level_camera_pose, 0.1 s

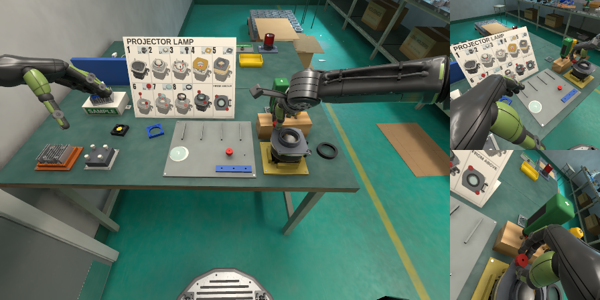R 170 434 464, 0 100 0, 14 0 99, 19, tips 14 31 124, 24 65 125, 6 65 124, -10 41 64, -21 39 58. L -298 265 337, 54 82 -21, -35 -1 -94, 96, tips 15 12 123, 21 -106 124, 4 -106 125, -13 -107 122, -28 -104 102. Base. Head -1 51. Camera 553, 0 78 63, 100 0 0
R542609366500600500514500599019t500500500i500500500m500500500r500500500l500500500 L426566334554582479465499406096t500500500i500500500m500500500r500500500l500500500 B500500500 E500500

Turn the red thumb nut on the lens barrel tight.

R542609366500600500551500586004t502508498i499495499m500497499r500500497l501500498 L425566334554582479465499406096
